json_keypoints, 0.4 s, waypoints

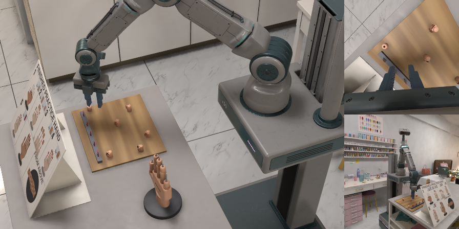R 560 -283 99, 0 1 -100, -81 58 0, 29. Base. Camera 796 1143 1470, -24 -66 -71, -93 35 -1
{"arm": {"points": [559.4, -284.1, 219.3, 579.8, -297.7, 99.3, 540.0, -269.2, 99.3]}, "base": [0.0, 0.0, 0.000]}

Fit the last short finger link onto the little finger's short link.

{"arm": {"points": [572.0, -344.5, 187.4, 592.0, -360.4, 67.6, 554.6, -328.8, 67.2]}, "base": [-0.1, 0.0, 0.000]}
